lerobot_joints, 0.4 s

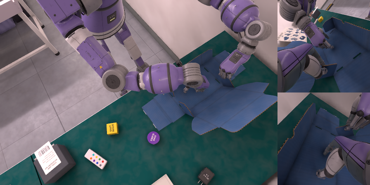R joints 80 0 -59 68 51 -79 -19, 514 100 25, -8 -25 -97, 29 92 -26, 34, tips 15 13 124, 15 80 125, 6 43 74, -10 40 66. L joints 76 43 -41 72 91 -79 -85, 574 238 78, 24 -1 -97, 6 100 1, 0, tips 14 -42 123, 17 -54 124, 6 -45 63, -10 -42 56. Torso joints 424. Base. Camera 674 -244 830, -36 15 -92, 61 79 -10
{"right_j1.pos": 79.8, "right_j2.pos": 0.4, "right_j3.pos": -58.5, "right_j4.pos": 68.5, "right_j5.pos": 51.3, "right_j6.pos": -78.8, "right_j7.pos": -19.5, "right_grip.pos": 35, "right_thumb_x.pos": 14.8, "right_thumb_y.pos": 13.2, "right_thumb_z.pos": 124.0, "right_index_x.pos": 15.2, "right_index_y.pos": 80.1, "right_index_z.pos": 124.6, "right_middle_x.pos": 6.2, "right_middle_y.pos": 43.5, "right_middle_z.pos": 74.3, "right_ring_x.pos": -9.9, "right_ring_y.pos": 40.1, "right_ring_z.pos": 66.3, "left_j1.pos": 76.3, "left_j2.pos": 42.8, "left_j3.pos": -40.5, "left_j4.pos": 72.0, "left_j5.pos": 91.1, "left_j6.pos": -79.1, "left_j7.pos": -85.0, "left_grip.pos": 0, "left_thumb_x.pos": 14.1, "left_thumb_y.pos": -41.9, "left_thumb_z.pos": 122.5, "left_index_x.pos": 16.7, "left_index_y.pos": -53.9, "left_index_z.pos": 123.9, "left_middle_x.pos": 6.5, "left_middle_y.pos": -45.1, "left_middle_z.pos": 63.0, "left_ring_x.pos": -9.9, "left_ring_y.pos": -42.2, "left_ring_z.pos": 55.8, "t1.pos": 424.4, "forward.pos": 0.0, "left.pos": 0.0, "turn_left.pos": 0.0}

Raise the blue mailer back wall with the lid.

{"right_j1.pos": 79.8, "right_j2.pos": -0.3, "right_j3.pos": -59.2, "right_j4.pos": 66.7, "right_j5.pos": 50.8, "right_j6.pos": -78.5, "right_j7.pos": -19.6, "right_grip.pos": 48, "right_thumb_x.pos": 14.2, "right_thumb_y.pos": 13.2, "right_thumb_z.pos": 123.9, "right_index_x.pos": 13.2, "right_index_y.pos": 105.1, "right_index_z.pos": 122.6, "right_middle_x.pos": 6.2, "right_middle_y.pos": 42.8, "right_middle_z.pos": 74.4, "right_ring_x.pos": -9.9, "right_ring_y.pos": 40.5, "right_ring_z.pos": 66.1, "left_j1.pos": 72.5, "left_j2.pos": 45.3, "left_j3.pos": -40.1, "left_j4.pos": 76.3, "left_j5.pos": 92.3, "left_j6.pos": -79.5, "left_j7.pos": -82.8, "left_grip.pos": 0, "left_thumb_x.pos": 18.3, "left_thumb_y.pos": -65.3, "left_thumb_z.pos": 111.3, "left_index_x.pos": 21.1, "left_index_y.pos": -30.6, "left_index_z.pos": 111.7, "left_middle_x.pos": 6.4, "left_middle_y.pos": -44.6, "left_middle_z.pos": 63.4, "left_ring_x.pos": -9.9, "left_ring_y.pos": -41.8, "left_ring_z.pos": 56.4, "t1.pos": 423.9, "forward.pos": 0.0, "left.pos": -0.1, "turn_left.pos": 0.0}
